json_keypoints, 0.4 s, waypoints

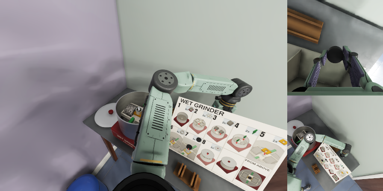R 609 -426 92, 0 0 -100, -18 -98 0, 44. Base. Camera 242 0 581, 78 0 -62, 1 -100 0
{"arm": {"points": [608.8, -425.8, 211.6, 614.8, -394.9, 91.5, 603.4, -457.5, 91.7]}, "base": [0.0, 0.0, 0.000]}

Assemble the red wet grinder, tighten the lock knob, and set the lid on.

{"arm": {"points": [647.8, -325.3, 341.3, 640.4, -298.6, 221.5, 656.2, -350.8, 221.2]}, "base": [0.0, 0.1, 0.000]}
